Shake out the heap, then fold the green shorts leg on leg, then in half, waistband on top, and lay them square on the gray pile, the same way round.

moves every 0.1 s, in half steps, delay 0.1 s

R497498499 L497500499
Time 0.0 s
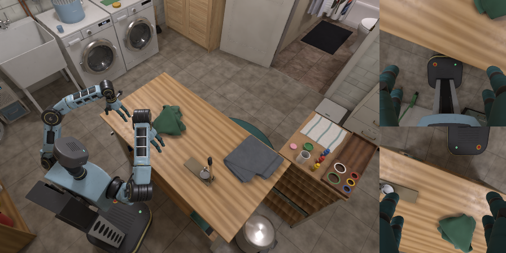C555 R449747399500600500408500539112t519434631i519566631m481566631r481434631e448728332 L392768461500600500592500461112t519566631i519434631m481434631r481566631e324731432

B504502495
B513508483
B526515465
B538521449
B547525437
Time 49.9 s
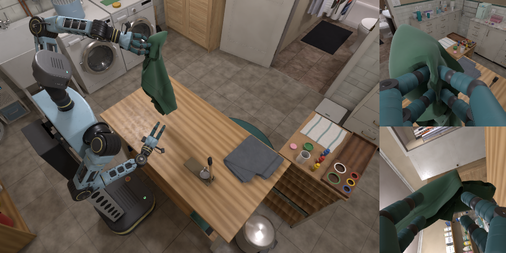C555 R457767439541493591468592521048t519468631i519532631m481532631r481468631e374754344 L450668484590543501501500400001t519498629i519481629m481486632r481503631e327655503

R480458625528498551500e622556488
R462462625526498558500e645554491
R446474608523498560500e666544493
R440494580518502560500e680528495
R445514543515506552500e687510496
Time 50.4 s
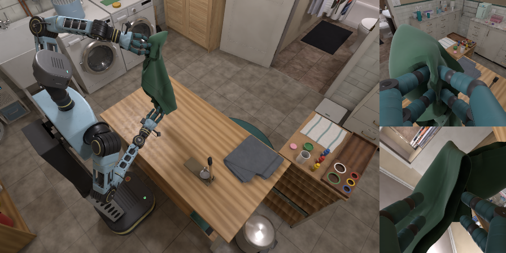C555 R451760465544492590435566537048t519468631i519532631m481533631r481468631e404766343 L450668484590543501501500400001t519498629i519481629m481486632r481503631e327654503

R460530505512514545500e686488499
R483544473511520534500e669472500
R507546448510524526500e646460502
R524542436510524517500e618456499
R530530436509522511500e590460499
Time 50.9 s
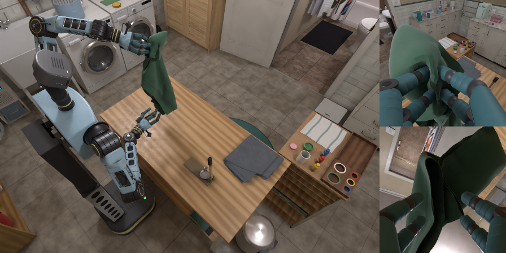C555 R447766462555497584426546550048t519468631i519532631m481533631r481467631e432763342 L450668484590543501501500400001t519498629i519481629m481486632r481503631e326654503

R527520448510518507500e561468499
R516510468e533482500
Re514492502
R500500496
hold
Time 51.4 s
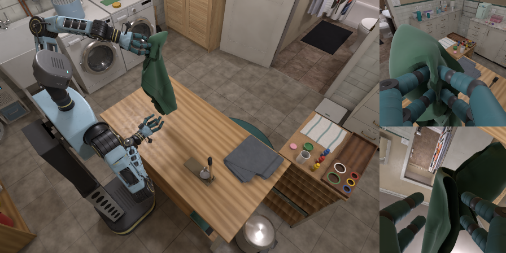C555 R452770454563495578430540559048t519468631i519532631m481533631r481467631e444757342 L450668484590543501501500400001t519498629i519481629m481486632r481503631e326654503

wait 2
R497502503t500493500i500507500m500507500r500493500
R499504512
R498508521
R502510528
R506510537
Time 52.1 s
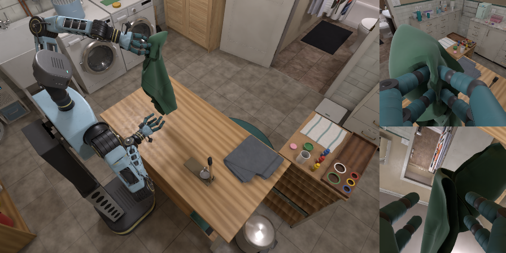C555 R452771456563495578430540559061t519461631i519538631m481539631r481461631e444758343 L450668484590543501501500400001t519498629i519481629m481486632r481503631e326654503

R510510542
R516506545
R521502546
R524498544
R529498540497500499500
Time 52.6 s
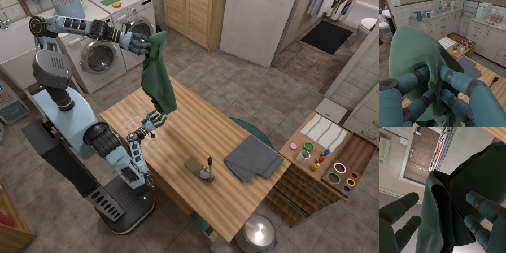C555 R455772465563495578430540559062t519461631i519539631m481539631r481461631e443762350 L450668484590543501501500400001t519498629i519481629m481486632r481503631e326654503

R529496535
R528496529
R523494522
R518496516
R510496508
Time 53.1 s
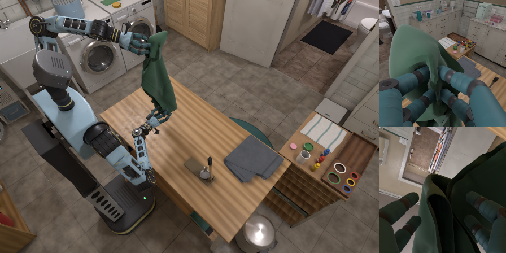C555 R461772472563495578430541559062t519461631i519539631m481539631r481461631e444763355 L450668484590543501501500400001t519498629i519481629m481486632r481503631e326654503

hold
hold
hold
Rt500505500i500495500m500495500r500505500
hold
Rt500505500i500495500m500495500r500505500
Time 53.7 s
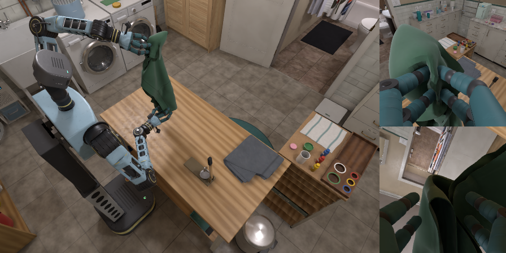C555 R462772473563495578430541559057t519463631i519537631m481537631r481463631e444763356 L450668484590543501501500400001t519498629i519481629m481486632r481503631e326654503

Rt500505500i500495500m500495500r500505500
Rt500505500i500495500m500495500r500505500
Rt500505500i500495500m500495500r500505500
Rt500505500i500495500m500495500r500505500
Rt500505500i500495500m500495500r500505500
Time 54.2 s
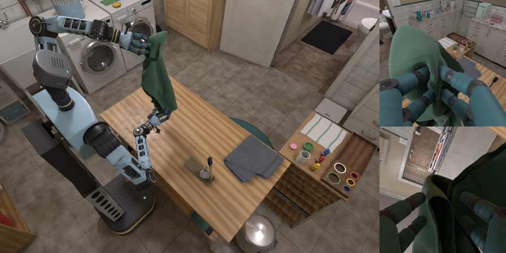C555 R462772473563495578430541559043t519471631i519530631m481531631r481470631e444763356 L450668484590543501501500400001t519498629i519481629m481486632r481503631e326654503

Rt500505500i500495500m500495500r500505500
Rt500505500i500495500m500495500r500505500
Rt500505500i500495500m500495500r500505500
Rt500505500i500495500m500495500r500505500
Rt500505500i500495500m500495500r500505500
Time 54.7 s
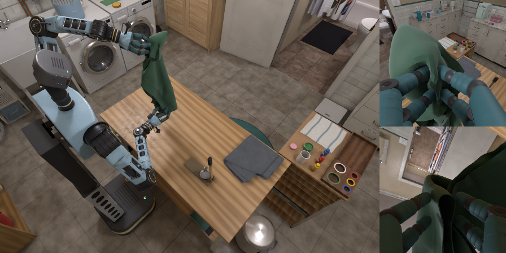C555 R462772473563495578430541559027t519479631i519522631m481523631r481477631e444763356 L450668484590543501501500400001t519498629i519481629m481486632r481503631e326654503

Rt500505500i500495500m500495500r500505500
Rt500505500i500495500m500495500r500505500
Rt500505500i500495500m500495500r500505500
Rt500505500i500495500m500495500r500505500
Rt500505500i500495500m500495500r500505500
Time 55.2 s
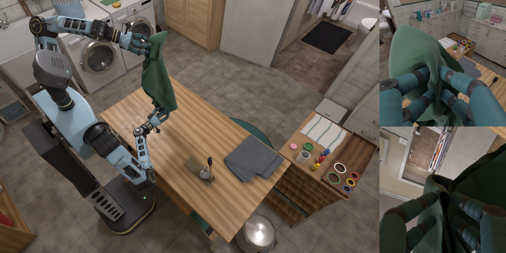C555 R462772473563495578430541559012t519487631i519515631m481516631r481484631e444763356 L450668484590543501501500400001t519498629i519481629m481486632r481503631e326654503

Rt500505500i500495500m500495500r500505500
Rt500505500i500495500m500495500r500505500
Rt500505500i500495500m500495500r500505500
Rt500506500i500495500m500495500r500505500
Rt500506500i500494500m500495500r500505500
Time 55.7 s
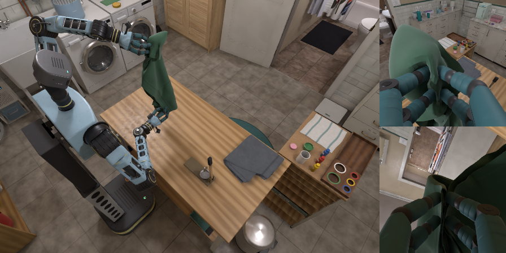C555 R462772473563495578430541559002t519493632i519510632m481510632r481490632e444763356 L450668484590543501501500400001t519498629i519481629m481486632r481503631e326654503

Rt500507499i500493499m500494499r500506499
Rt500503498i500497498m500493499r500507499
Ri500497498m500492499r500508499
Rt500510496i500487495m500489495r500511495
Rt500519490i500473486m500475485r500524485
Rt500527484i500463475m500464474r500536474
Rt500528482i500460472m500463472r500537472
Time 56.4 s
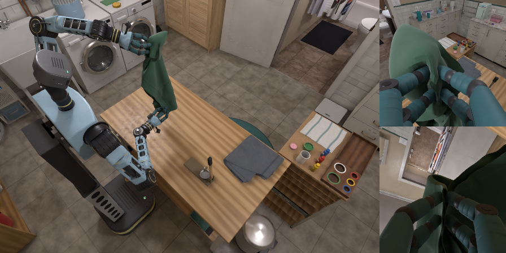C555 R462772473563495578430541559000t519494632i519510632m481508632r481491632e444763356 L450668484590543501501500400001t519498629i519481629m481486632r481503631e326654503

hold
Ri500461472
hold
hold
hold
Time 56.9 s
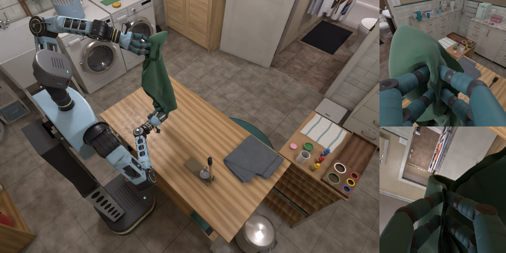C555 R462772473563495578430541559000t519494632i519510632m481508632r481492632e444763356 L450668484590543501501500400001t519498629i519481629m481486632r481503631e326654503

hold
hold
hold
hold
hold
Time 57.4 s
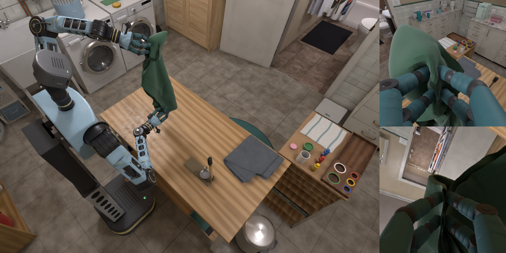C555 R462772473563495578430541559000t519494632i519510632m481508632r481492632e444763356 L450668484590543501501500400001t519498629i519481629m481486632r481503631e326654503

hold
hold
hold
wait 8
R503494497497500499500 L493500503
R508488494492498497500 L487502510
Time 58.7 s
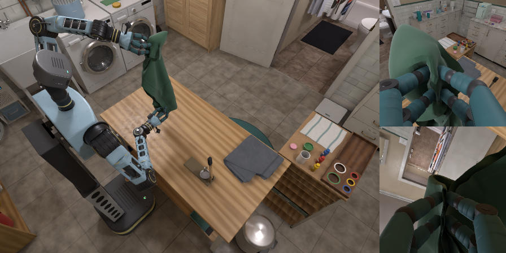C555 R462772473563495578430541559000t519494632i519510632m481508632r481492632e445763356 L450668484590543501501500400001t519498629i519481629m481486632r481503631e326654503

R516480493485496496500 L480506520501500502500
R522470490477496493500 L475510527
R530458489472494491500 L467516535502500504500
R535448486466494489500 L463520539500500504500
R535438486464492488500 L460524542500500504500
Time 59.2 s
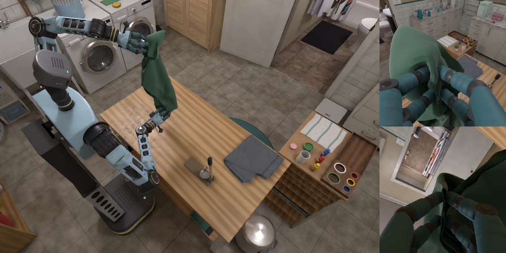C555 R468766471560505580431553549000t519494632i519510632m481508632r481492632e451758353 L445671490590544501501500400001t519498629i519481629m481486632r481503631e322658506

R535432486461492487500 L460526542501502506500
R534428489461490487500 L460528542
R533426490461490487500m500464473 L463530539501500506500e469530514
R532422492461490487500 L466532535501500506500e470526511
R527420492461492487500 L468534530501500506500
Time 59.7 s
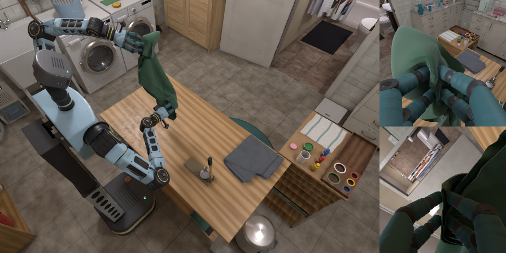C555 R474754470557520580433568530000t519495632i519510632m481508632r481492632e461748351 L438676498588547501501500400001t519498629i519481629m481486632r481503631e316664510

R527414492463490486500 L470534527
R526410495465488485500 L471536524500500504500
R525402497467486484500 L473538523500500504500
R526396499468484484500 L474540521501500506500
R524388500468484484500 L476542520
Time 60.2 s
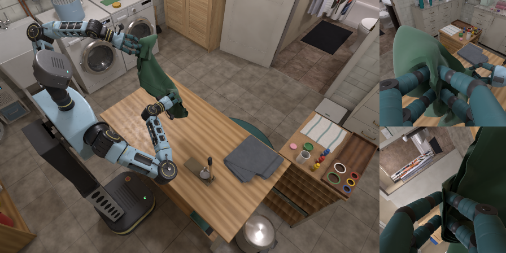C555 R480736469553535577440579506000t519495632i519510632m481508632r481492632e471734354 L433684504587550500500500400001t519498629i519481629m481486632r481503631e311670512

R522384501468484484500 L476546520500500504500
R521380502468486484500 L478548519500500504500
R514380502468484484500 L478550519500500504500
R511382504471486485500 L477552517500500504500
R505384502473486484500 L479554516e482522504
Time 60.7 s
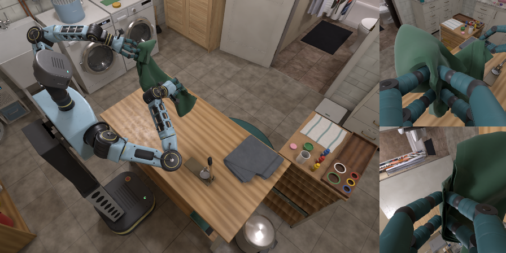C555 R485713469550546573450584481000t519495632i519510632m481508632r481492631e478722362 L429694509585553500500500400001t519498629i519481629m481486632r481503631e306676514

R501384502477488484500 L480556514500500504500
R498386501482490484500 L482556513
R496386502484490485500 L483560510500500504500
R496388502484492485500 L484562509500500504500
R494386501484492485500r500536474 L486564508500500504500
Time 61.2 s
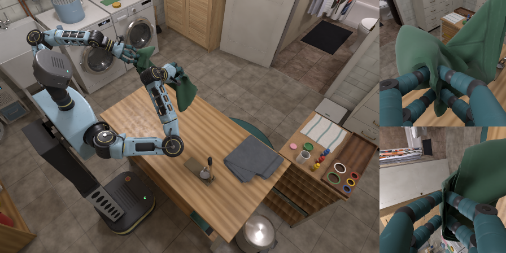C555 R486690470549552569461585464000t519495632i519510632m481508632r481493631e481709374 L425706512584555500500500400001t519498629i519481629m481486632r481503631e303681515

R492390501486492484500 L488566508
R490398502487492486500 L489560505502500504500
R489412500490492487500 L490554502e499526507
R491430500491494491500 L493542499
R492448497495496494500 L495530498
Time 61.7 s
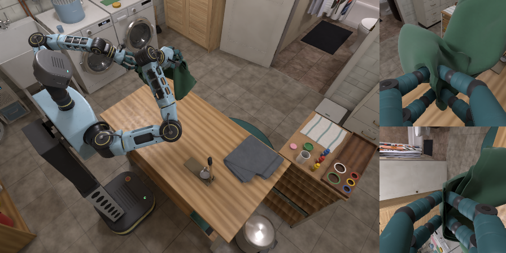C555 R484670471550555567471583453000t519495632i519510632m481508632r481493631e479695385 L423719514582557500500500400001t520498629i519481629m481486632r481503631e301686516

R495468498 L497518497
L498508496
hold
hold
hold
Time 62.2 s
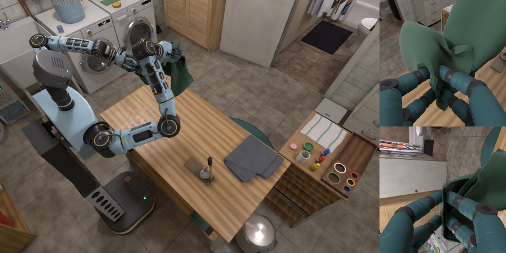C555 R484665471551555566474583451000t519495632i519510632m481508632r481493631e478690388 L423722514582557500500500400001t520498629i519481629m481486632r481503631e301688517

hold
hold
hold
L498500496t499485490i500527487m500534479r500472479
Lt499507500i500510497m500513493r500495494
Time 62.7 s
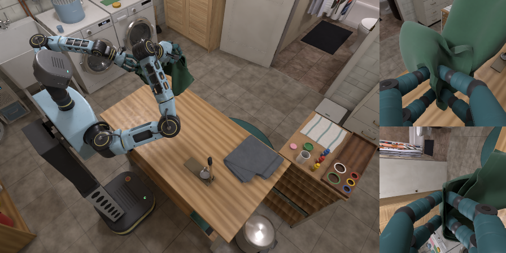C555 R484665471551555566474583451000t519495632i519510632m481508632r481493631e478691388 L423722514582557500500500400001t520498629i519481629m481486632r481503631e301688517

Lt499528503i500488502m500485500r500525501
Lt499538502i500479502m500474499r500536500
Lt499534501i500474502m500471500r500538500
Lt500518499i500481500m500483500r500521499
Li500493500r500507500
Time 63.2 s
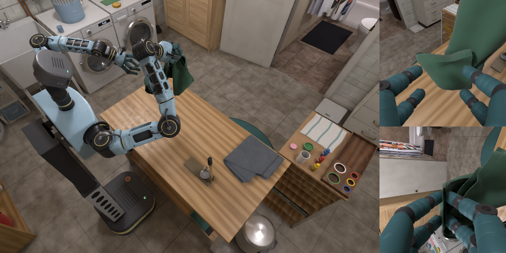C555 R484665471551555566474583451000t519495632i519510632m481508632r481493631e478691388 L423722514582557500500500400062t518538631i519460631m481462631r481540631e301688517

Lt500501500i500501500m500499500
Li500503500r500499500
hold
hold
hold
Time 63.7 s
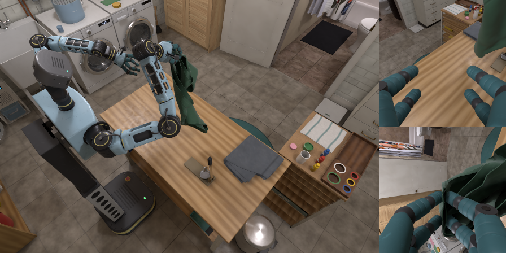C555 R484665471551555566474583451000t519495632i519510632m481508632r481493631e478691388 L423722514582557501500500400063t518540631i519460631m481461631r481539631e301688517

L495498498
L488494497499500498500
L476490496499500494500
L464486494500500489500
L453482493500502485500
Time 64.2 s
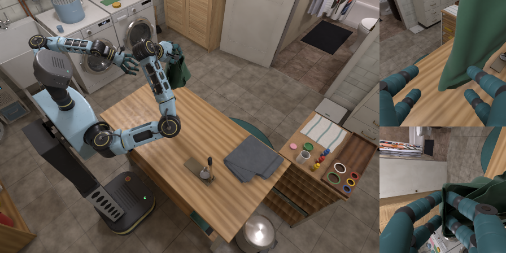C555 R484665472551555566474583451000t519495632i519510632m481508632r481493631e478691388 L421721514583556500500500400063t518540631i519460631m481461631r481539631e299689516

L443480491501502482500
L436476490500502480500
L433476489499502478500
L431474489499504478500
L431476489499504478500
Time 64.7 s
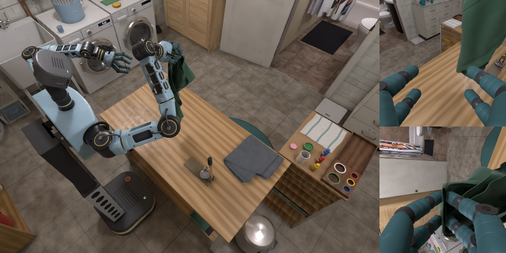C555 R484665471551555566474583451000t519495632i519510632m481508632r481493631e478691388 L410717512590544499499500400063t518540631i519461631m481461631r481539631e286702509

L431476489499504478500
L431474489499502478500
L430474492499504478500
L443478495499504483500
L463486497
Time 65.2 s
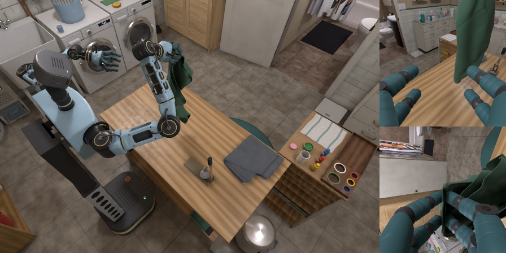C555 R484665471551555566474583451000t519495632i519510632m481508632r481493631e478691388 L394711511596529497497500400063t518539631i519461631m481461631r481539631e273722492

L486494498500502496500
L497498497e501512497
R500498496
L498498496
hold
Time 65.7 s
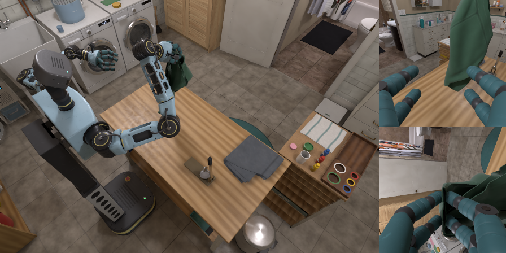C555 R484665472551555566474583451000t519495632i519510632m481508632r481493631e478691388 L393711511596527496496499400063t518539631i519461631m481461631r481539631e273725490

hold
hold
hold
L501498497
hold
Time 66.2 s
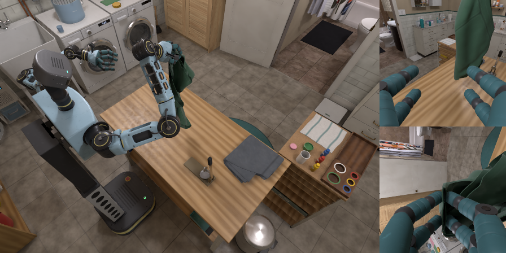C555 R484665471551555566474583451000t519495632i519510632m481508632r481493631e478691388 L393710511596527496496500400063t518539631i519461631m481461631r481539631e273726490

hold
hold
hold
hold
hold
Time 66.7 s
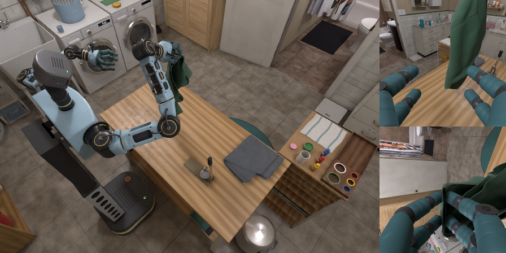C555 R484665471551555566474583451000t519495632i519510632m481508632r481493631e478691388 L393710511596527496496500400063t518539631i519461631m481461631r481539631e273725490

hold
hold
hold
hold
hold
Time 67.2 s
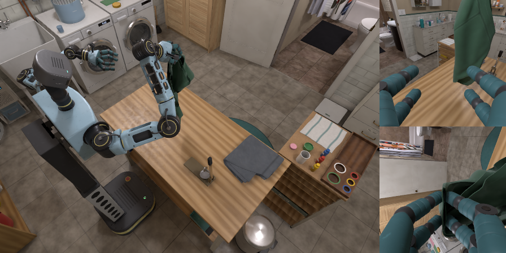C555 R484665471551555566474583451000t519495632i519510632m481508632r481493631e478691388 L393710511596527496496500400063t518539631i519461631m481461631r481539631e273725490

hold
hold
hold
hold
hold
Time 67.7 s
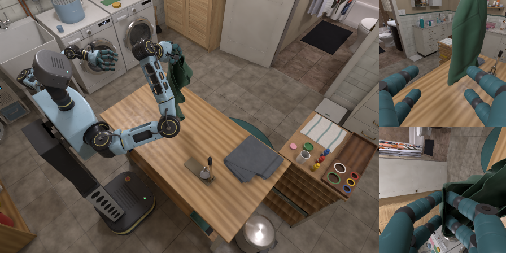C555 R484665471551555566474583451000t519495632i519510632m481508632r481493631e478691388 L393710511596527496496500400063t518539631i519461631m481461631r481539631e273725490

hold
hold
hold
hold
hold
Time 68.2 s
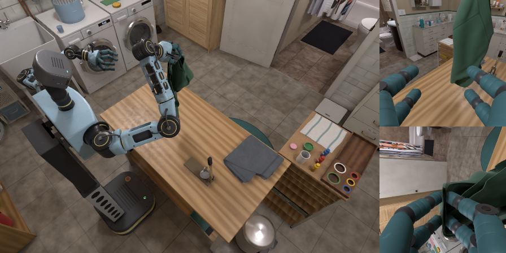C555 R484665471551555566474583451000t519495632i519510632m481508632r481493631e478691388 L393710511596527496496500400063t518539631i519461631m481461631r481539631e273725490

hold
hold
hold
hold
hold
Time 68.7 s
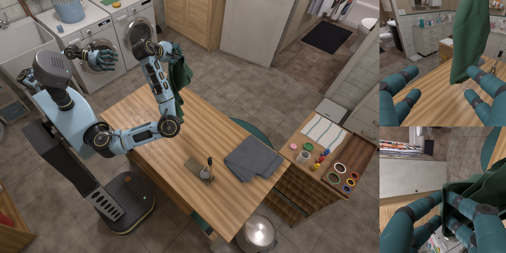C555 R484665471551555566474583451000t519495632i519510632m481508632r481493631e478691388 L393710511596527496496500400063t518539631i519461631m481461631r481539631e273725490

hold
hold
hold
hold
hold
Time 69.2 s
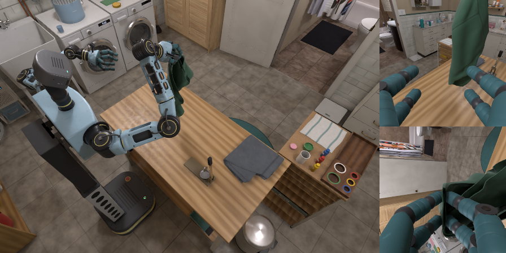C555 R484665471551555566474583451000t519495632i519510632m481508632r481493631e478691388 L393710511596527496496500400063t518539631i519461631m481461631r481539631e273725490

hold
hold
hold
hold
hold
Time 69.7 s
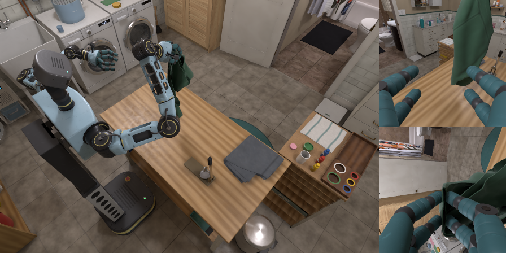C555 R484665471551555566474583451000t519495632i519510632m481508632r481493631e478691388 L393710511596527496496500400063t518539631i519461631m481461631r481539631e273725490

hold
hold
hold
hold
hold
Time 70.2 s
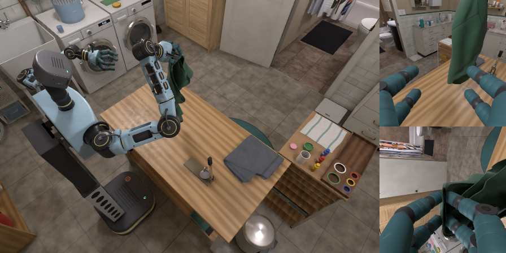C555 R484665471551555566474583451000t519495632i519510632m481508632r481493631e478691388 L393710511596527496496500400063t518539631i519461631m481461631r481539631e273725490

hold
hold
hold
hold
hold
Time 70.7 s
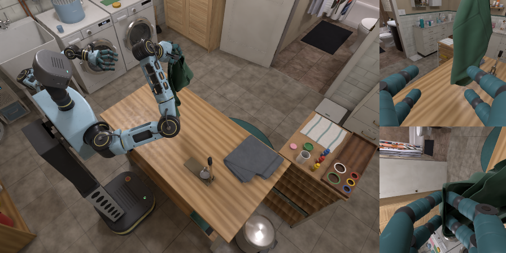C555 R484665471551555566474583451000t519495632i519510632m481508632r481493631e478691388 L393710511596527496496500400063t518539631i519461631m481461631r481539631e273725490

hold
hold
hold
hold
hold
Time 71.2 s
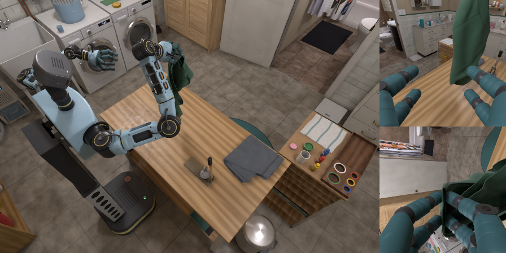C555 R484665471551555566474583451000t519495632i519510632m481508632r481493631e478691388 L393710511596527496496500400063t518539631i519461631m481461631r481539631e273725490

hold
hold
hold
hold
hold
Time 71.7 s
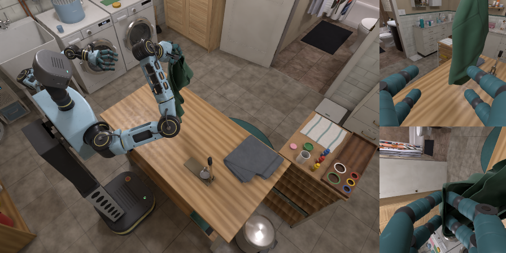C555 R484665471551555566474583451000t519495632i519510632m481508632r481493631e478691388 L393710511596527496496500400063t518539631i519461631m481461631r481539631e273725490

hold
hold
hold
hold
hold
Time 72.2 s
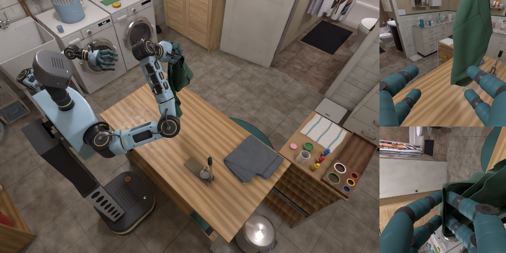C555 R484665471551555566474583451000t519495632i519510632m481508632r481493631e478691388 L393710511596527496496500400063t518539631i519461631m481461631r481539631e273725490

hold
hold
hold
hold
hold
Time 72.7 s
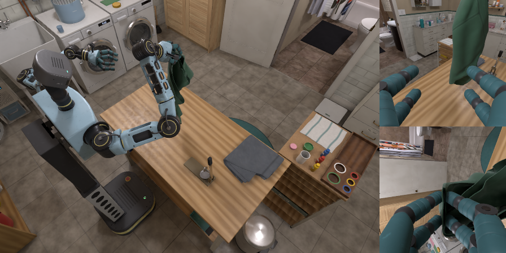C555 R484665471551555566474583451000t519495632i519510632m481508632r481493631e478691388 L393710511596527496496500400063t518539631i519461631m481461631r481539631e273725490

hold
hold
hold
hold
hold
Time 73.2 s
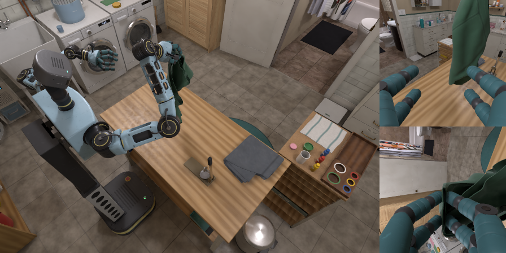C555 R484665471551555566474583451000t519495632i519510632m481508632r481493631e478691388 L393710511596527496496500400063t518539631i519461631m481461631r481539631e273725490

hold
hold
hold
hold
hold
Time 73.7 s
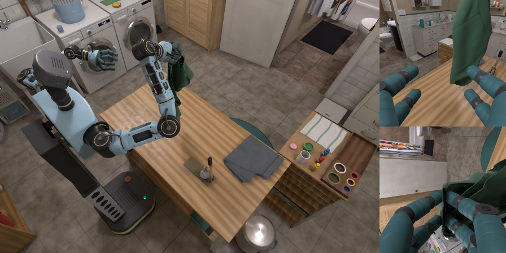C555 R484665471551555566474583451000t519495632i519510632m481508632r481493631e478691388 L393710511596527496496500400063t518539631i519461631m481461631r481539631e273725490

hold
hold
hold
hold
hold
